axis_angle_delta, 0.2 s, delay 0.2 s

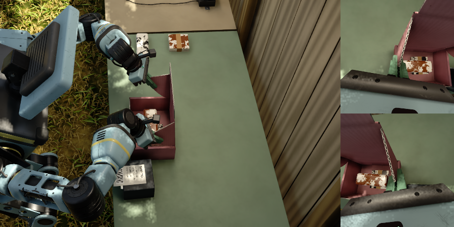R 589 -109 157, 62 12 -78, 21 -98 2, 3. L 595 132 165, 58 -11 -81, -21 -98 -1, 2. Base. Camera 439 -970 1541, 12 57 -81, 99 -12 6

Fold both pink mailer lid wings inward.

right position: -1.1 1.7 -0.9; rotation: 0.09 -0.46 -0.88 17.0; gripper: 0.3
left position: -1.2 -1.5 -0.9; rotation: -0.13 -0.44 0.89 17.2; gripper: 0.3
base: 0.0 0.0 0.0
